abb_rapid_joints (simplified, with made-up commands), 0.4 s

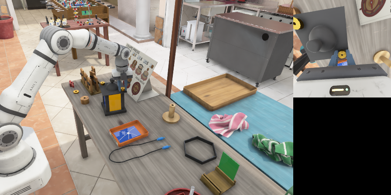R joints -13 39 79 0 62 122, 670 139 170, 0 -1 -100, 94 -33 0, 24. Torso joints 480. Camera 122 -787 810, 52 66 -55, 80 -60 4
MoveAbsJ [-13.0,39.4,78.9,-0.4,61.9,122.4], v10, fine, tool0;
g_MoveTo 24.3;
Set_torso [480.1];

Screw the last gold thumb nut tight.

MoveAbsJ [-13.0,39.4,78.7,-0.4,62.1,123.2], v10, fine, tool0;
g_MoveTo 38.3;
